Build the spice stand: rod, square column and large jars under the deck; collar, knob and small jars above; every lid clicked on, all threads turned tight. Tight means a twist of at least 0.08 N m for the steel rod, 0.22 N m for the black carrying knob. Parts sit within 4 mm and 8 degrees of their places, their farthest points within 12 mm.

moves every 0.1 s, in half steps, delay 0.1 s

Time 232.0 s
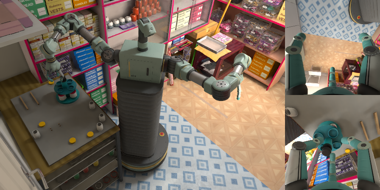C544 R361757551500600501410500543054t500465646i530518646m470518646e386684618 L656754528500600500402500518142t500582647i571459647m429459647e613705475

R457572391e421570400
R459576394500494500500e428582399
R461578395e436590401
R461580395499494502500e445600401
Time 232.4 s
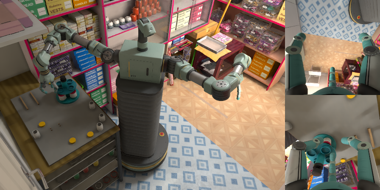C544 R354769533501600500409500541054t500465646i530518646m470518646e373694602 L656754528500600500402500518142t500582647i571459647m429459647e613705475

R459580394
R459580394497494501500
R459578394
R462576398499496502500
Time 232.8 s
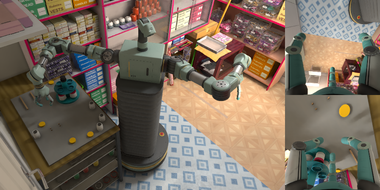C544 R347782516501600500408500538054t500465646i530518646m470518646e365711586 L656754528500600500402500518142t500582647i571459647m429459647e613705475

R465570406499496502500
R470562415499496502500
R476548433
R484536450
